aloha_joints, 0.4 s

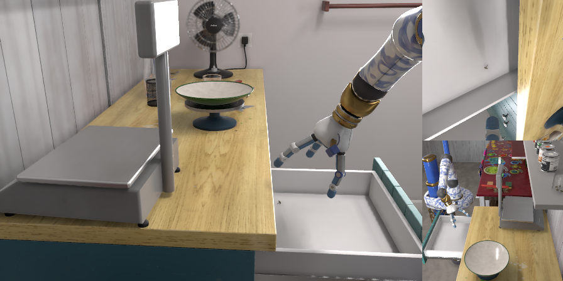R joints 59 23 -9 99 38 50 -68, 370 -431 29, 48 -5 -88, 81 -36 46, 142, tips 0 -80 147, 70 41 146, -70 40 146. Torso joints 443. Camera 205 489 438, 39 -86 -34, -91 -41 -2
[1.028, 0.405, -0.149, 1.722, 0.668, 0.871, -1.184, 1.00, 0.000, -0.080, 0.147, 0.070, 0.041, 0.146, -0.070, 0.040, 0.146, 0.443]

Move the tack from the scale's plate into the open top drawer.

[1.040, 0.397, -0.126, 1.687, 0.560, 0.924, -1.398, 1.00, 0.000, -0.083, 0.147, 0.071, 0.041, 0.146, -0.071, 0.041, 0.146, 0.443]
